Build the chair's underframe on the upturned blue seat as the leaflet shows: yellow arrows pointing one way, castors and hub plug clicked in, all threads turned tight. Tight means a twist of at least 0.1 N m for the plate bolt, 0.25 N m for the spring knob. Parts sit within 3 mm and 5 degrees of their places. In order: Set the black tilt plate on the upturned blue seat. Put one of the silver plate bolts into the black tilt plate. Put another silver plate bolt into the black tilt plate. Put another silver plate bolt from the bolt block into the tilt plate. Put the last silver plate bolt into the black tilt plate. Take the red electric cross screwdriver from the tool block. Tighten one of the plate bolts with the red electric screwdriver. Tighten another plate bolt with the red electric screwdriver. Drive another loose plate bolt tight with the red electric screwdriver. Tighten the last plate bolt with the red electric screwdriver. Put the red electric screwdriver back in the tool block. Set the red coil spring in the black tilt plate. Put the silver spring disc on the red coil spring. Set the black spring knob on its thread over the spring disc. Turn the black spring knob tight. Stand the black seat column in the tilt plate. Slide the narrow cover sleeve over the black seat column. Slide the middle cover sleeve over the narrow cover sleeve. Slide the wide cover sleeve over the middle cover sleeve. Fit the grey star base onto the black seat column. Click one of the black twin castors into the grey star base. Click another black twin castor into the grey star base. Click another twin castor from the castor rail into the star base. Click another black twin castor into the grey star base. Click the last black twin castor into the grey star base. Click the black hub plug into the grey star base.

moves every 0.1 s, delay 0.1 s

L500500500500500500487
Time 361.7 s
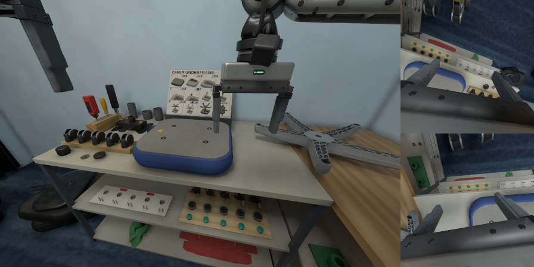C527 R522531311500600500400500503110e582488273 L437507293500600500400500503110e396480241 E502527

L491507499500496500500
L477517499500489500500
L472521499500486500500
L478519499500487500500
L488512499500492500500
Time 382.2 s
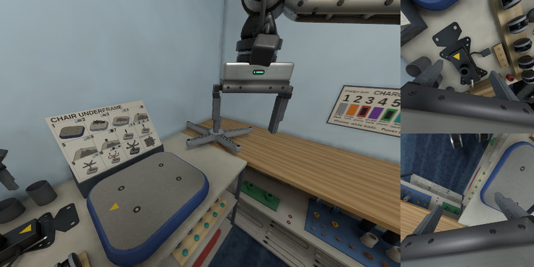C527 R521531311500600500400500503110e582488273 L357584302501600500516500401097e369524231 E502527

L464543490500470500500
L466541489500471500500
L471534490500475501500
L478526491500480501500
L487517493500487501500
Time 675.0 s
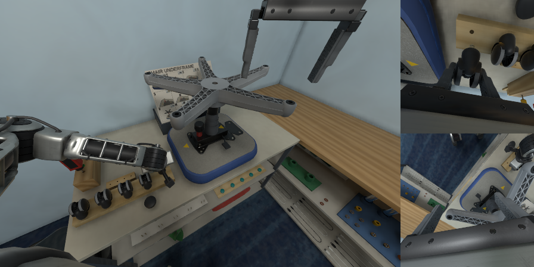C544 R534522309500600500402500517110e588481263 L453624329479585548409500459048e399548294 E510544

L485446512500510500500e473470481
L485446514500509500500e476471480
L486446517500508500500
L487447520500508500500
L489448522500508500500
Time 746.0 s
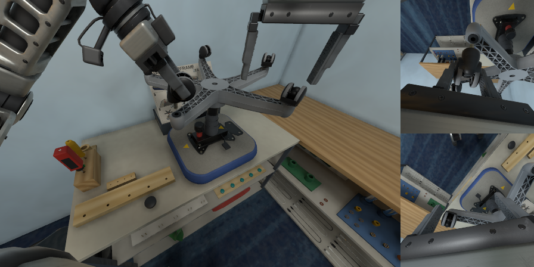C544 R534523309500600500402500517110e588481263 L490532317553585509483500599048e403528300 E510544

L499505500501500499500
L500505500
L500505500
L500506500
L500506500
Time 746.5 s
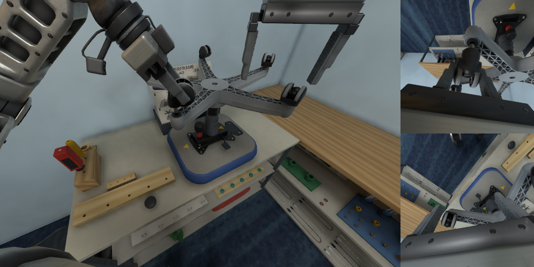C544 R534523309500600500402500517110e588481263 L489535317554584510483500599048e401530299 E510544

L500506500
L500505500
L499505500
L499505500
L500506500
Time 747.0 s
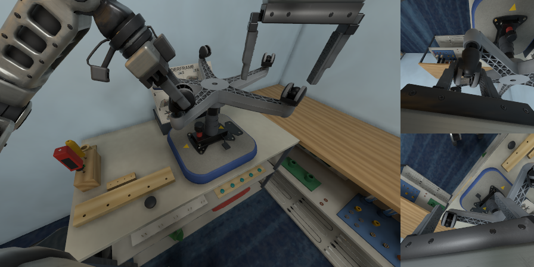C544 R534523309500600500402500517110e588481264 L489539317554584510483500599048e401532298 E510544

L500506500
L500505499
L499504498501500499500
L499503497
L498504496501500499500
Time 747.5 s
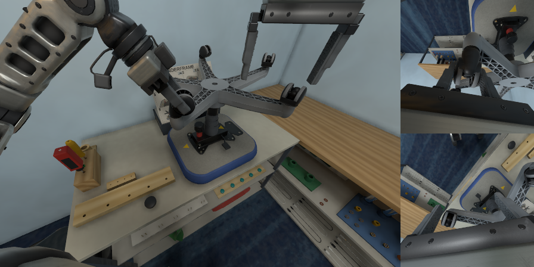C544 R534523309500600500402500517110e588481264 L489541317554583510483499599048e399533297 E510544

L498504497502500500500
L498504497502500500500
L499505497501500499500
L498505496501500499500
L498504496501500499500
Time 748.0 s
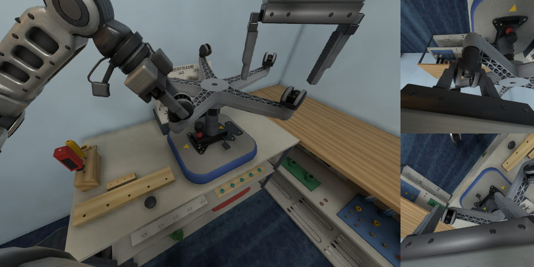C544 R534523309500600500402500517110e588481264 L488543315555582513483497598048e397534295 E510544

L499504497501500499500
L499505498
L499506499
L500508500
L500509500
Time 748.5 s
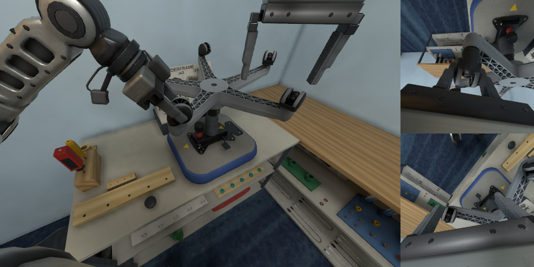C544 R534523309500600500402500517110e588481264 L487545314557581514483495598048e395536293 E510544

L501511501
L501513502
L501514502
L501516502
L500501502500500500500
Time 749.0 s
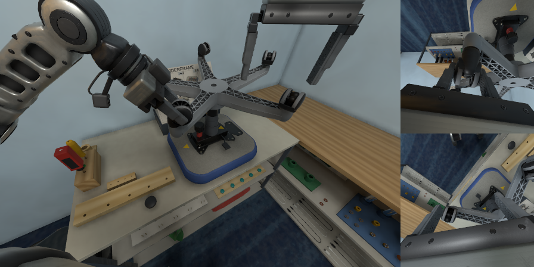C543 R534523309500600500402500517110e588481264 L488546314557581515482494598048e394536293 E510544

L500500503499500501500
hold
hold
hold
hold
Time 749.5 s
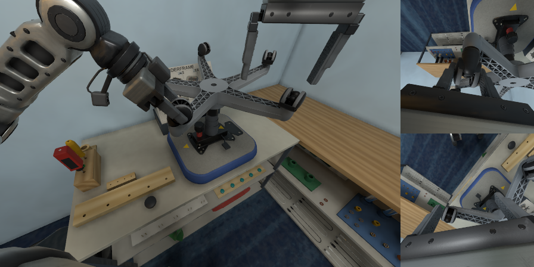C544 R534523309500600500402500517110e588481264 L487546314557581515482494598048e394536293 E510544

L501502502499500501500
L503498505496501502500
L505493510493501503500
L504493510493501503500
L503497507495501503500
L501500503
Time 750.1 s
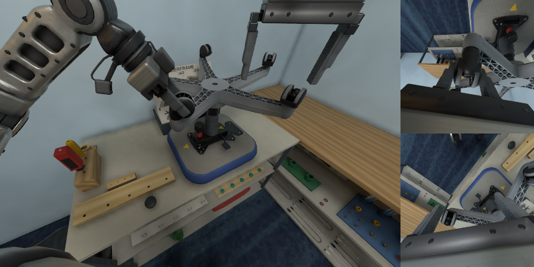C544 R534523309500600500402500517110e588481264 L489542317555583511483498599048e399534297 E510544

hold
hold
hold
L500500501500500500500
hold
hold
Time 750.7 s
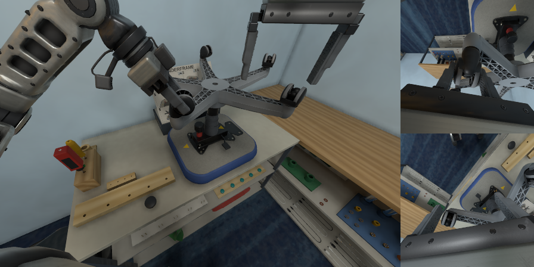C544 R534523309500600500402500517110e588481264 L489542317554583510483499599048e399534297 E510544

hold
hold
L500500500
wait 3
L501502501499500501519
L500502501498500501500
L494493500498500501500
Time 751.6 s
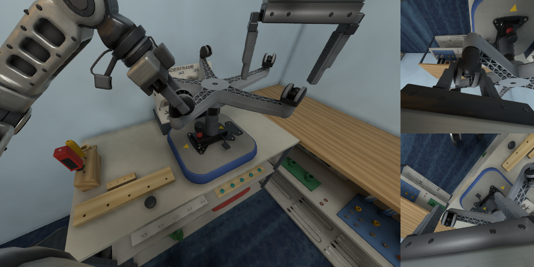C544 R534523309500600500402500517110e588481264 L489542318554584509483500599056e400534297 E510544

L486479498
L479467496
L474463496500501500496
L464472497500504500500
L455487497500508500500
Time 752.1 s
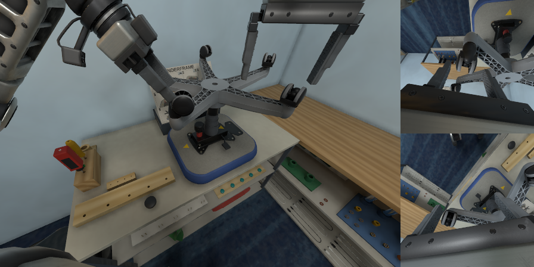C544 R534523309500600500402500517110e588481264 L482532317554584508483501599067e397529296 E510544

L454511496500511500500
L459533496500513501500
L467546496500515501500
L473551496500517501500
L477554495500518501500e484507473
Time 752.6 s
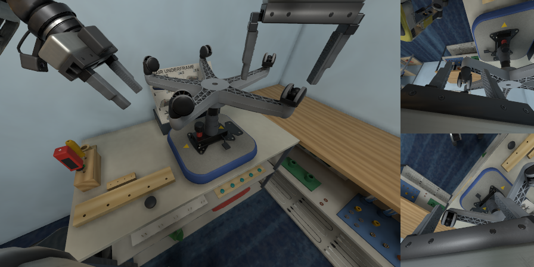C544 R534523309500600500402500517110e588481264 L459538314554584497504501600063e383534280 E510544

L481555494500520501500e488505478
L484556493500522501500
L487557493501523501500
L489558493501524501500
L491557492501525501500
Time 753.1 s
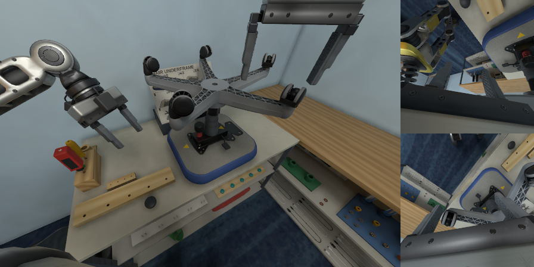C544 R534523309500600500402500517110e588481264 L449568311548585477541502591063e377539270 E510544

L493557491501527501500
L495557492501528501500
L497558492501529501500
L498557492501529501500e516523513
L499556492501530500500e518522514
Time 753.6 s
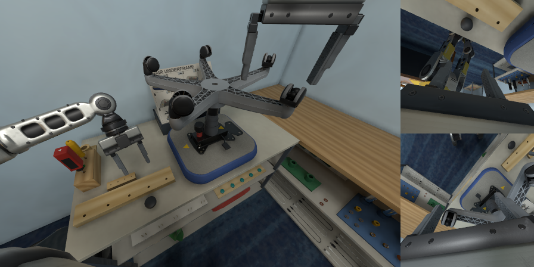C544 R534523309500600500402500517110e588481264 L445599307530586458580502560063e383550274 E510544

L500554493502530500500
L502551494502530500500
L502548494501529500500
L501541496501525500500
L501532498501520500500
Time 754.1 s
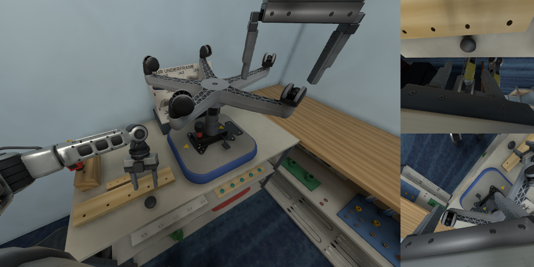C544 R534523309500600500402500517110e588481263 L446625303506586450599501514063e394563281 E510544

L500520499501514500500
L500511499501508500500
L500505500501503500500
hold
hold
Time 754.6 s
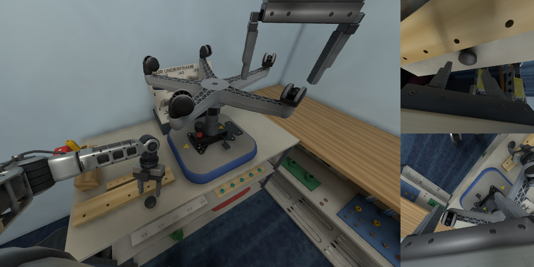C544 R534523309500600500402500517110e588481263 L446638302492587451599501486063e399567283 E510544

hold
hold
L499507496499500499500
L498515492
L498517490
L499514492
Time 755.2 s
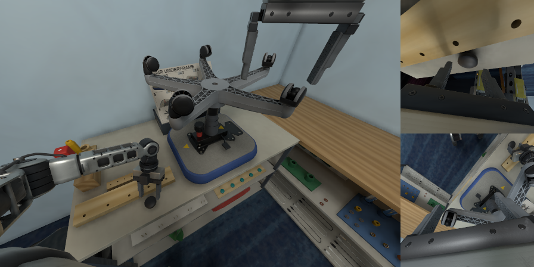C544 R534523309500600500402500517110e588481264 L445641300493587450599500486063e399568282 E510544

L499511493
L499509495
L499506497
L500504498
hold
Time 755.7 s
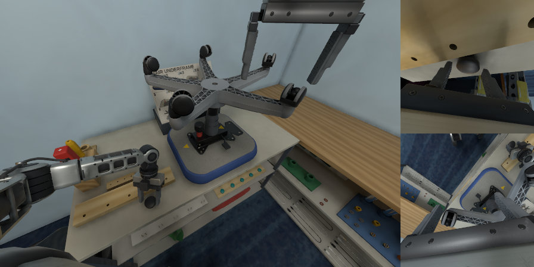C544 R534523309500600500402500517110e588481264 L445647297493587451599500486063e399570280 E510544

hold
L500500500500500500460
L500500500500500500460
L500500500500500500460
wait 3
L500500500500500500490
L500500500500500500490
